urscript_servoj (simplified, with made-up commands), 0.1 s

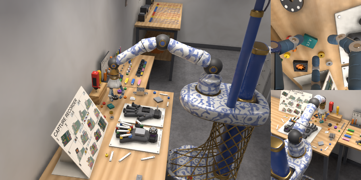R joints 1 63 15 61 -15 58 -119, 659 63 78, -1 0 -100, -68 74 1, 55, tips 0 -36 147, 30 17 146, -31 17 146. Torso joints 590. Base. Camera 294 1400 1013, 14 -83 -54, -98 -18 3
servoj([0.0239, 1.0970, 0.2584, 1.0691, -0.2676, 1.0179, -2.0711])
rq_move(156)
set_thumb([0.000, -0.036, 0.147])
set_index([0.030, 0.017, 0.146])
set_middle([-0.031, 0.017, 0.146])
set_torso([0.590])
set_base([0.000, 0.000, 0.0000])

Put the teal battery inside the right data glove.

servoj([-0.0116, 1.2097, 0.2658, 0.9154, -0.2859, 1.0433, -2.1132])
rq_move(155)
set_thumb([0.000, -0.036, 0.146])
set_index([0.031, 0.018, 0.146])
set_middle([-0.032, 0.018, 0.146])
